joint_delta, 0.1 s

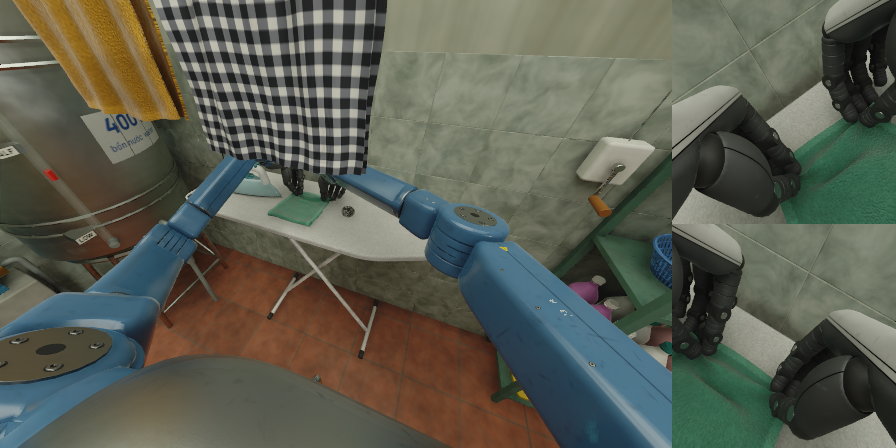R joints 80 -18 -87 43 -132 54 -112, 875 385 904, 5 23 -97, 99 14 9, 1, tips 23 60 173, 30 81 176, 6 83 176, -17 81 173, -39 83 155. L joints 46 47 -22 71 68 -69 -9, 879 516 903, 2 -19 -98, -97 22 -6, 0, tips 21 -53 175, 30 -69 178, 6 -80 177, -18 -71 173, -39 -72 155. Torso joints 338. Camera 138 37 1459, 70 28 -66, 37 -93 0

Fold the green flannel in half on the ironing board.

R509510496522485499520499t500499501i500499501m500500501r500500500l500500500 L498503510509504509501501t501490497i499508497m500502500r500500500l500500500
